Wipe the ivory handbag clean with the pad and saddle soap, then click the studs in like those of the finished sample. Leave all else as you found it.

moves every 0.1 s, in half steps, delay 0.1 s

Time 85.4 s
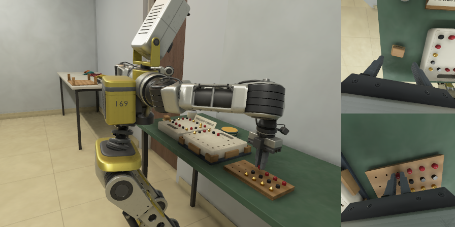C516 R591602442500600500553500415011e558528381 L499587602500600500536500407076e427535596

R490448525
R482462546
R476474565e523476541
R470488578e529476554
R467496585e532482562
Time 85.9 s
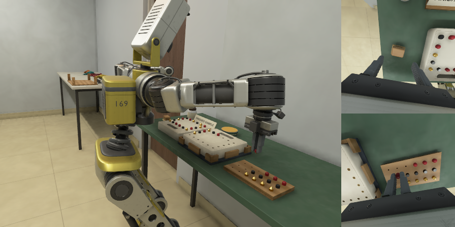C516 R587591453500600500553500415011e562522389 L499587602500600500536500407076e427535596

R466500589e532488571
R466500589e529488576
R466500589
R466500589
R466500589
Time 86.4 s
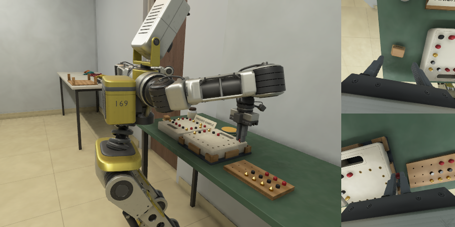C516 R577591477500600499553500415011e569519410 L499587602500600500536500407076e427535596

R466500587
R470500578
R474500565e501494563
R482504546
R489508530
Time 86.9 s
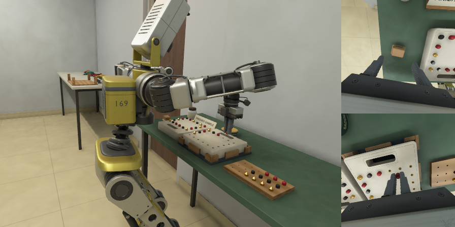C516 R569591497500600500553500415011e571519428 L499587602500600500536500407076e427535596

R493518517
R496524509
R499522504
R500516500
R500512498
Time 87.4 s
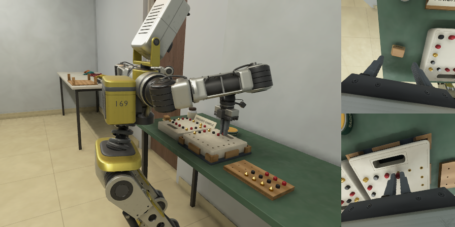C516 R568596501499600500553500415011e571521431 L499587602500600500536500407076e427535596

R500510498
R500510500
R500508500
hold
R500502500
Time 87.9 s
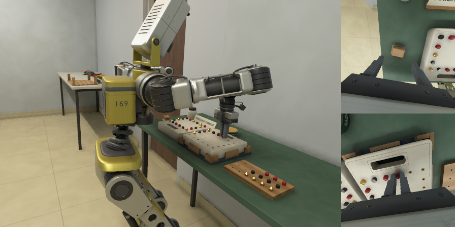C516 R568599500500600500553500415011e571523431 L499587602500600500536500407076e427535596

hold
hold
R500500500500500500510
hold
hold
hold
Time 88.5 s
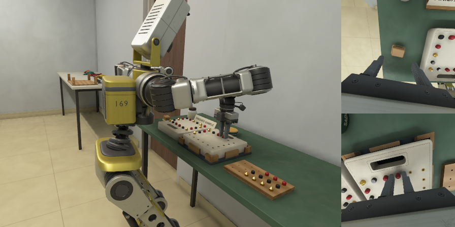C516 R568599500500600500553500415021e571523431 L499587602500600500536500407076e427535596

R500496500
R500484500
R500472500
R500478500
hold
hold
